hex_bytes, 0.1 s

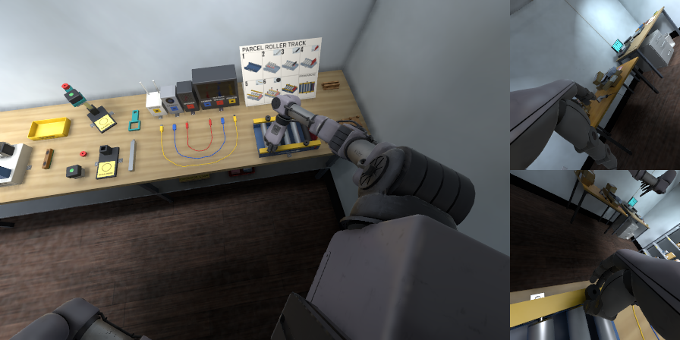R 100 846 466, -1 100 1, -55 0 -84, 33, tips 15 23 124, 23 71 125, 5 71 125, -11 40 66, -27 38 59. L -487 627 -348, 4 89 -45, 36 41 84, 96, tips 15 12 123, 26 -105 124, 5 -106 125, -16 -106 122, -40 -102 103. Base. Head -60 68. Camera 924, 0 93 38, 100 0 0

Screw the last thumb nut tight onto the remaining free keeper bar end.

7F78027F97FF7F25DFA90800800800800800800800800800800800800800800800800800800800800800000800800800800800800800800800800800800800800800800800800800800
